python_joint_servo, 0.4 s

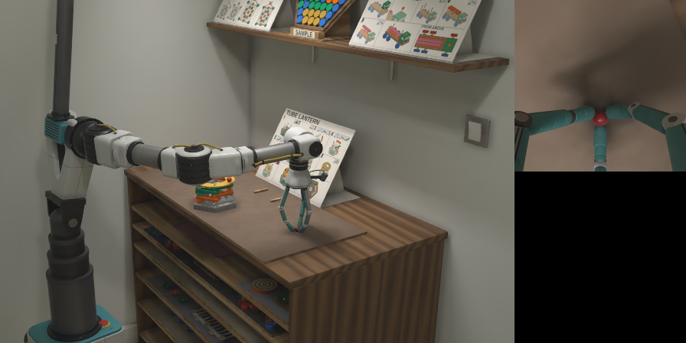R joints 102 80 -91 66 -91 93 -40, 518 -629 22, 0 0 -100, -90 -44 0, 15, tips 0 -14 200, 12 7 200, -12 7 200. Torso joints 244. Base. Camera -819 -2055 863, 60 73 -32, 77 -63 0
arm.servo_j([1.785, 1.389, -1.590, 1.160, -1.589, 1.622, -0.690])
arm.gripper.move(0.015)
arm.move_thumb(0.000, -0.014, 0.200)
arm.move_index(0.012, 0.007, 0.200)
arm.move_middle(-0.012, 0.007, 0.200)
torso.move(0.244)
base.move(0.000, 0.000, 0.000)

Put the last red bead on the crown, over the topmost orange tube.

arm.servo_j([1.834, 1.389, -1.556, 1.196, -1.609, 1.703, -0.656])
arm.gripper.move(0.000)
arm.move_thumb(0.000, -0.012, 0.198)
arm.move_index(0.006, 0.003, 0.197)
arm.move_middle(-0.007, 0.005, 0.198)
